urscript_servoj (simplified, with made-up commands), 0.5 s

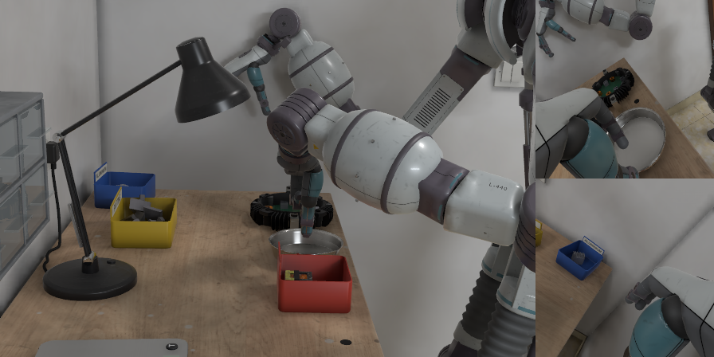R joints 33 11 11 116 16 -107 -9, 645 -321 207, 0 0 -100, 99 10 0, 119, tips 21 -14 152, 30 130 154, 6 130 155. L joints 13 55 -10 121 88 -83 -49, 438 284 104, -3 -1 -100, -12 99 0, 16, tips 21 -32 153, 23 -82 155, 9 -54 93. Torso joints 568. Base. Camera 396 1662 567, 8 -96 -27, -100 -9 3
right: servoj([0.5794, 0.1889, 0.1847, 2.0187, 0.2868, -1.8687, -0.1518])
right: rq_move(0)
right: set_thumb([0.021, -0.014, 0.152])
right: set_index([0.030, 0.130, 0.154])
right: set_middle([0.006, 0.130, 0.155])
left: servoj([0.2274, 0.9572, -0.1660, 2.1047, 1.5403, -1.4471, -0.8599])
left: rq_move(220)
left: set_thumb([0.021, -0.032, 0.153])
left: set_index([0.023, -0.082, 0.155])
left: set_middle([0.009, -0.054, 0.093])
set_torso([0.568])
set_base([0.000, 0.000, 0.0000])

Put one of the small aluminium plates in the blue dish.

right: servoj([0.5793, 0.1884, 0.1856, 2.0192, 0.2880, -1.8686, -0.1517])
left: servoj([0.3832, 0.7821, -0.3714, 2.1745, 1.3749, -1.4781, -0.6051])
left: rq_move(226)
left: set_thumb([0.021, -0.034, 0.153])
left: set_index([0.023, -0.082, 0.154])
left: set_middle([0.008, -0.054, 0.093])
